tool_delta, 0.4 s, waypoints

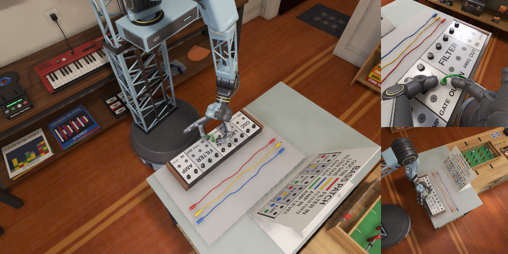R 46 919 564, -25 74 -63, -93 -1 37, 26, tips 0 -26 158, 30 124 157, 0 24 160, -30 124 157. Base. Camera 1787, -5 82 57, 100 6 0

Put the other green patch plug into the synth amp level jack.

R501501499500500500499t500500500i500500500m500500500r500500500 B500500500
